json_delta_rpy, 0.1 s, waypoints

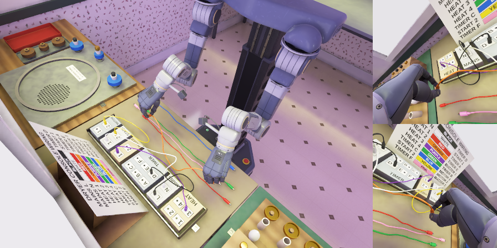R 487 -115 139, -2 -11 -99, 99 -16 0, 0, tips 14 37 124, 16 58 126, 7 45 65, -10 42 58, -22 41 52. L 513 257 139, -2 12 -99, -97 -23 -1, 0, tips 14 -37 125, 16 -58 127, 7 -44 65, -10 -42 58, -21 -41 53. Base. Camera 883 437 920, -47 -41 -78, -71 70 7

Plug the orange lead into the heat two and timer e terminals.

{"right": {"position": {"x": 68.2, "y": 63.8, "z": 13.3}, "rotation": {"roll": 21.2, "pitch": -2.8, "yaw": -3.8}, "thumb": {"thumb_x": 3.0, "thumb_y": 16.6, "thumb_z": -6.0}, "index": {"index_x": 2.3, "index_y": -16.9, "index_z": -6.9}, "middle": {"middle_x": 0.0, "middle_y": 0.4, "middle_z": -1.5}, "ring": {"ring_x": -0.3, "ring_y": 0.6, "ring_z": -0.4}, "little": {"little_x": 0.4, "little_y": -0.1, "little_z": -0.7}}, "left": {"position": {"x": 82.5, "y": -20.9, "z": 13.3}, "rotation": {"roll": -20.6, "pitch": -4.7, "yaw": 3.7}, "thumb": {"thumb_x": 2.2, "thumb_y": -14.2, "thumb_z": -4.3}, "index": {"index_x": 2.6, "index_y": 15.0, "index_z": -5.1}, "middle": {"middle_x": 0.0, "middle_y": -1.0, "middle_z": -2.2}, "ring": {"ring_x": -0.6, "ring_y": -0.9, "ring_z": -1.6}, "little": {"little_x": -0.4, "little_y": -0.9, "little_z": -1.9}}}
